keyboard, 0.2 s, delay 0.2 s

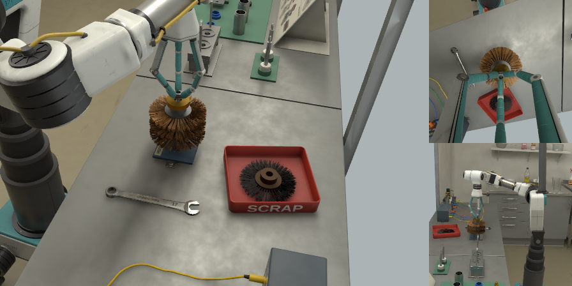R -41 592 819, 1 100 0, 83 -1 55, 12, tips 0 -12 199, 11 7 199, -11 6 199. Base. Camera 767, 5 67 74, 100 -7 0

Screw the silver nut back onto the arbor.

> f3 s1 x12
